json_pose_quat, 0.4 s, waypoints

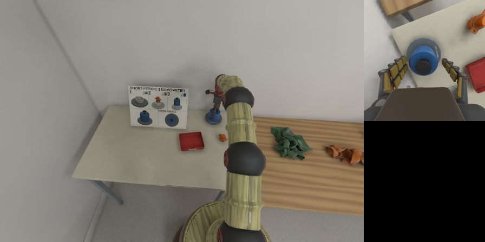R 775 -289 84, 0 0 -100, -81 58 0, 102. Base. Camera 57 167 943, 62 -17 -76, -27 -96 0
{"arm": {"position": [0.775, -0.289, 0.084], "rotation": [0.001, -0.456, 0.890, 0.000], "gripper": 0.102}, "base": [0.000, 0.000, 0.000]}

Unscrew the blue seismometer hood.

{"arm": {"position": [0.775, -0.289, 0.080], "rotation": [0.002, -0.456, 0.890, -0.002], "gripper": 0.067}}
